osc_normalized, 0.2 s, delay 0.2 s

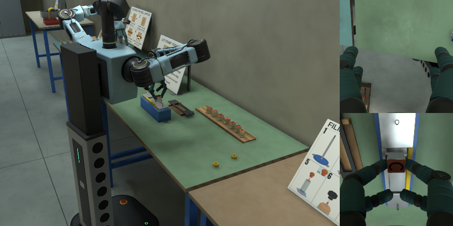R 313 -9 116, 1 0 -100, -98 21 -1, 21, tips 19 -19 132, 19 19 132, -19 13 105, -19 -13 105. L 364 439 314, 0 0 -100, 0 -100 0, 112, tips 19 66 131, 19 -66 131, -19 -66 131, -19 66 131. Base. Camera -736 -1400 826, 57 70 -42, 77 -63 0

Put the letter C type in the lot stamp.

[-0.003, -0.001, -0.007, 0.000, 0.000, 0.000, 0.88, 0.000, 0.000, 0.000, 0.000, 0.000, 0.000, 0.000, 0.000, 0.000, 0.000, 0.000, 0.000, 0.000, 0.000, 0.000, 0.000, 0.000, 0.000, -1.00, 0.000, 0.000, 0.000, 0.000, 0.000, 0.000, 0.000, 0.000, 0.000, 0.000, 0.000, 0.000, 0.000, 0.000, 0.000]
